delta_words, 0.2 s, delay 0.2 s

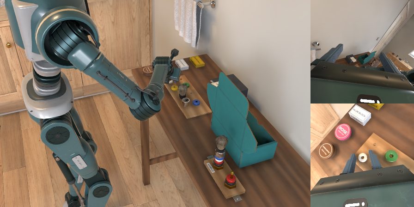R 62 937 1340, 18 76 62, 95 3 -30, 39. L -106 442 1476, 89 7 -46, -43 -23 -87, 110. Base. Camera 962, 0 63 78, 100 1 0

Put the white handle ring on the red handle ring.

R near 1 close 39 B500500500
